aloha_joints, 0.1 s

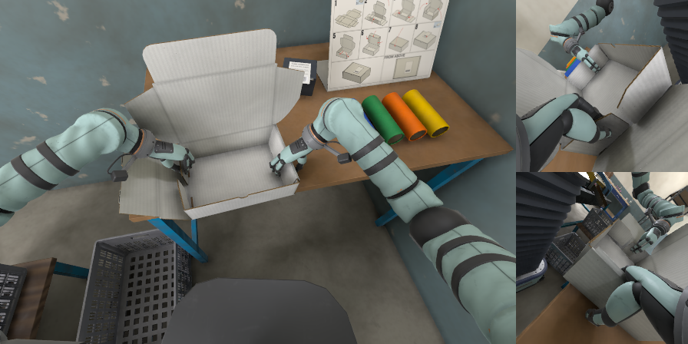R joints 45 26 -28 89 106 -106 -24, 467 -70 820, 1 -1 -100, -20 98 -1, 39, tips 13 18 105, 18 68 106, 4 70 105. L joints 34 62 -33 110 105 -71 -14, 444 214 844, 2 -1 -100, -32 95 -1, 0, tips 11 -35 105, 17 -44 106, 4 -45 104. Torso joints 226. Base. Head 2 50. Camera 140 5 1335, 53 2 -85, 3 -100 0
[0.598, 1.088, -0.569, 1.921, 1.826, -1.232, -0.250, 0.00, 0.011, -0.035, 0.105, 0.017, -0.044, 0.106, 0.004, -0.045, 0.104, 0.780, 0.452, -0.493, 1.559, 1.847, -1.855, -0.418, 0.48, 0.013, 0.018, 0.105, 0.018, 0.068, 0.106, 0.004, 0.070, 0.105, 0.226, 0.000, 0.000, 0.000, 0.030, 0.870]

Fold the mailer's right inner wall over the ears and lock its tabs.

[0.596, 1.085, -0.570, 1.911, 1.828, -1.232, -0.262, 0.00, 0.015, -0.064, 0.089, 0.016, -0.021, 0.094, 0.004, -0.037, 0.101, 0.806, 0.449, -0.511, 1.530, 1.884, -1.886, -0.437, 0.43, 0.013, 0.022, 0.105, 0.018, 0.068, 0.106, 0.004, 0.069, 0.105, 0.226, 0.000, 0.000, 0.000, 0.029, 0.870]
